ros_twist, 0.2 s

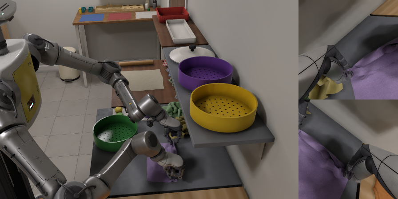R 672 -205 17, 0 1 -100, 100 -4 0, 0, tips 17 42 134, 18 59 134, 7 47 72, -11 45 64. L 702 6 16, 0 0 -100, -99 11 0, 0, tips 18 -44 133, 17 -61 134, 7 -47 71, -11 -45 64. Base. Camera 524 -1027 919, 6 84 -54, 100 -9 -3

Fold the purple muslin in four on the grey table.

right_twist: {linear: {x: -0.009, y: 0.002, z: 0.000}, angular: {x: 0.00, y: 0.00, z: 0.00}}
right_gripper: {position: 0.004}
right_thumb: {thumb_x: 0.000, thumb_y: -0.022, thumb_z: 0.000}
right_index: {index_x: -0.009, index_y: 0.021, index_z: 0.004}
right_middle: {middle_x: -0.005, middle_y: 0.013, middle_z: 0.021}
right_ring: {ring_x: 0.000, ring_y: -0.010, ring_z: 0.016}
left_twist: {linear: {x: -0.014, y: 0.000, z: 0.004}, angular: {x: 0.00, y: 0.00, z: 0.00}}
left_gripper: {position: 0.006}
left_thumb: {thumb_x: -0.005, thumb_y: 0.029, thumb_z: 0.005}
left_index: {index_x: -0.005, index_y: -0.021, index_z: 0.006}
left_middle: {middle_x: -0.005, middle_y: 0.000, middle_z: 0.021}
left_ring: {ring_x: -0.001, ring_y: 0.000, ring_z: 0.009}
cmd_vel: {linear: {x: 0.000, y: 0.000}, angular: {z: 0.00}}
